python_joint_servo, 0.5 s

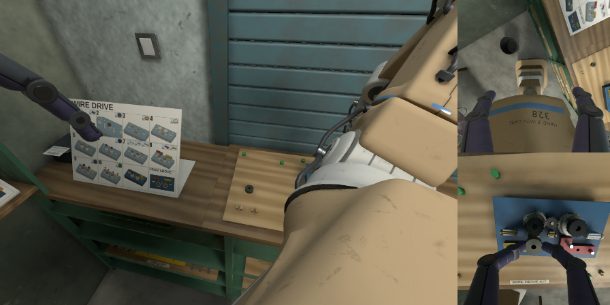R joints 17 137 -88 116 -18 20 -115, 25 -626 93, 0 0 -100, -94 -34 0, 23, tips 0 -20 145, 0 20 146. L joints 166 -19 -131 64 -2 92 -40, 280 -46 437, 0 0 -100, 0 -100 0, 126, tips 0 75 146, 0 -74 147. Torso joints 515. Base. Head -54 40. Camera 67 -73 544, 44 -62 -65, -81 -58 0
right.servo_j([0.289, 2.385, -1.542, 2.017, -0.308, 0.356, -2.006])
right.gripper.move(0.023)
right.move_thumb(0.000, -0.020, 0.145)
right.move_index(0.000, 0.020, 0.146)
left.servo_j([2.894, -0.324, -2.278, 1.111, -0.028, 1.614, -0.692])
left.gripper.move(0.126)
left.move_thumb(0.000, 0.075, 0.146)
left.move_index(0.000, -0.074, 0.147)
torso.move(0.515)
base.move(0.000, 0.000, 0.000)
head.move(-0.948, 0.700)

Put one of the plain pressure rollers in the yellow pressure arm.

right.servo_j([0.295, 2.347, -1.557, 2.010, -0.300, 0.322, -2.005])
right.gripper.move(0.008)
right.move_thumb(0.000, -0.010, 0.142)
right.move_index(0.000, 0.004, 0.140)
head.move(-0.947, 0.700)
